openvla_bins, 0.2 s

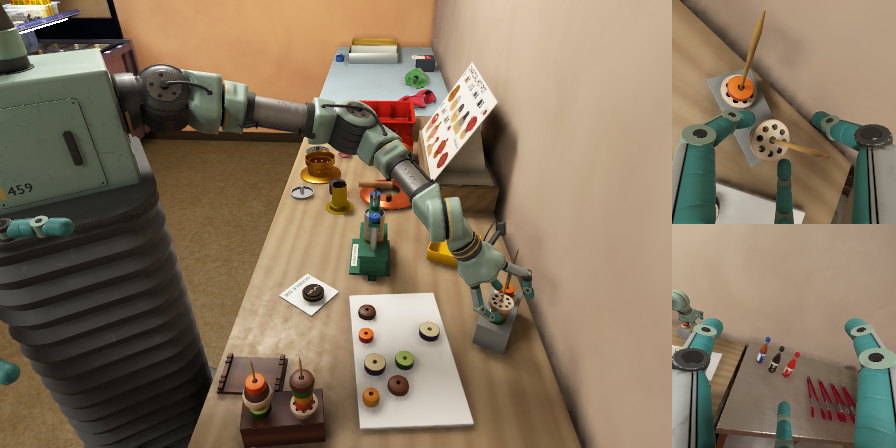R -297 58 377, 98 15 -12, -19 67 -72, 142, tips 0 -82 147, 71 41 147, -71 41 147. L 351 151 882, 64 67 38, 71 -32 -63, 73, tips 0 44 146, 39 -22 146, -39 -22 146. Base. Camera 764, -2 -82 -57

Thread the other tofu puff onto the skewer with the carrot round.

128 128 128 128 128 128 255 128 128 128 128 128 128 128 128 128 127 107 114 128 128 128 129 128 127 128 126 128 128 130 128 128 128 128 128
